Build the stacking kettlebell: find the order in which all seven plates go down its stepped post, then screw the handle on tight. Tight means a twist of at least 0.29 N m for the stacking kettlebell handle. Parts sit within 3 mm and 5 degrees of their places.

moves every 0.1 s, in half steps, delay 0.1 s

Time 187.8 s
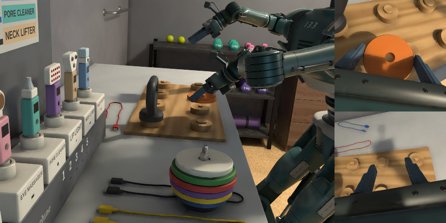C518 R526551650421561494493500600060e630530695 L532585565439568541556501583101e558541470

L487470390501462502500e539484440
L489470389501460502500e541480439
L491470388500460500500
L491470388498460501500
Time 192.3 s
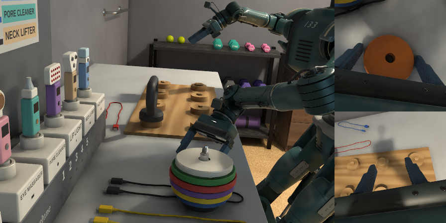C518 R526551650421561494493500600060e630530695 L522607480447569450431500573108e582547442

L500500500500500500482
hold
hold
hold
L500496500
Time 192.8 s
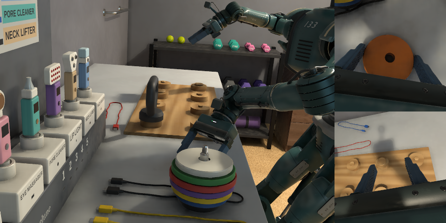C518 R526551650421561494493500600060e630530695 L522607480447569450431500573101e582547442

L500488500
L499470498
L498444494
L496422486499496503500
L498406475498494501500
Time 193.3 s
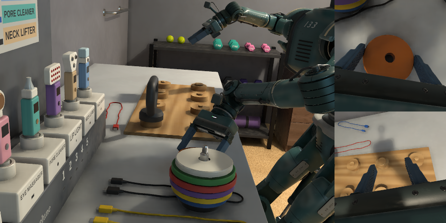C518 R526551650421561494493500600060e630530695 L522602479448569450431500573101e583545441

L497400462498494501500
L497400447499492503500e535452474
L497408434499488503500e541462474
L497418423500486500500e545470474
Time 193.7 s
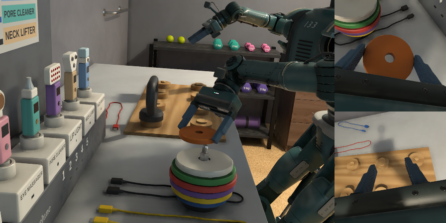C518 R526551650421561494493500600060e630530695 L522583471450569448428500569101e588537436

L499434411500486500500e549478477
L500450404499486503500e551484478
L502470399498484501500e550492480
L504490398498484501500e546498485
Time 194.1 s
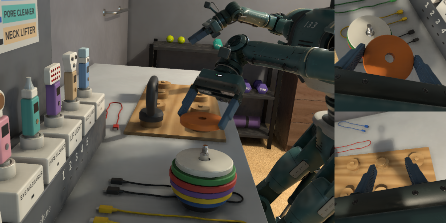C518 R526551650421561494493500600060e630530695 L521570453455569443421500562101e599532431

L505504411498486501500e536500489
L506512432498488501500
L502510460
L502504484
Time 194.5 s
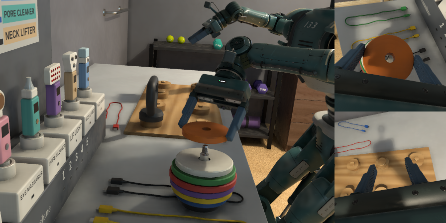C518 R526551650421561494493500600060e630530695 L522570435461569439415500553101e607532428

hold
hold
hold
hold
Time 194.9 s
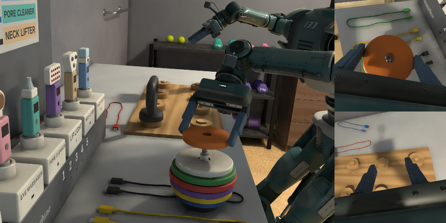C518 R526551650421561494493500600060e630530695 L522571432462569438415500553101e608532428

hold
hold
L501494502
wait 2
L501496502
L500498500
L499502498498498501500
L499508498
L499516498
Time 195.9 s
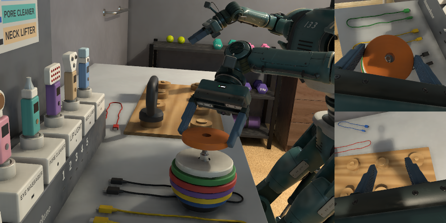C518 R526551650421561494493500600060e630530695 L521572432462568437415501552101e607532428

L502522499
L502524499
L503522501
L501520502
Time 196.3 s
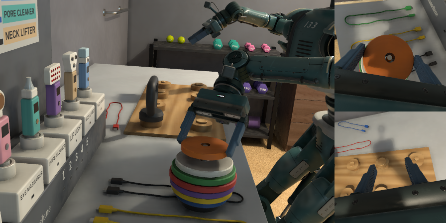C518 R526551650421561494493500600060e630530695 L521578431462568437415500552101e607533428

L501516502
L501510502
L503506501
hold
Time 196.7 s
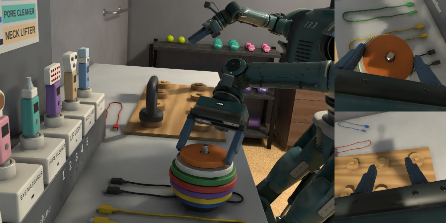C518 R526551650421561494493500600060e630530695 L521581431462568437415500552101e607534428

L503500501
hold
hold
L501496502500500500500
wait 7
L500498500500500500514
hold
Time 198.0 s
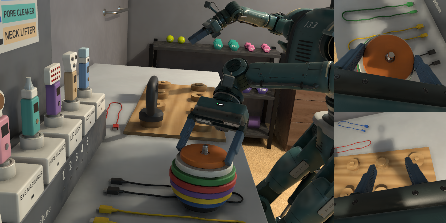C518 R526551650421561494493500600060e630530695 L521582431462568438414500552101e607534428

L503502501
hold
L502500499
L500486500
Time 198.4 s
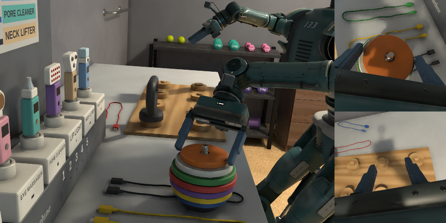C518 R526551650421561494493500600060e630530695 L521581432462568438415500552110e607534428

L498468505502500499500
L493454525506498498500
L486448548509496496494
L477452573513492494500
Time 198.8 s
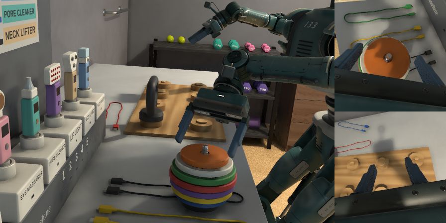C518 R526551650421561494493500600060e630530695 L521576433463570439414499551110e606533428

L474462592517488495493
L472470601521488493500
Re499500498 L470474607523488492496e415486545
L470478607521488493500e419484550
